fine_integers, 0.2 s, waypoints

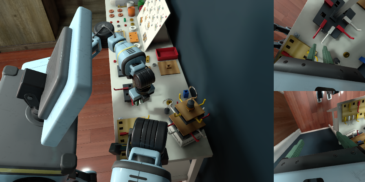R 388 -189 1182, 0 0 -100, 0 100 0, 110. L 417 268 940, -9 20 -98, 92 40 0, 23. Base. Camera 342 -451 1837, 6 66 -75, 99 -13 -3
38824,-18870,118180,-2,31406,-9,11000,41675,26846,94022,-16195,-24668,-1846,2276,0,0,0

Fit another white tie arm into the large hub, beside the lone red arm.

38836,-18890,118173,-1,31409,1,11000,41782,21250,94115,-12370,-27288,-965,2276,19,-58,-5
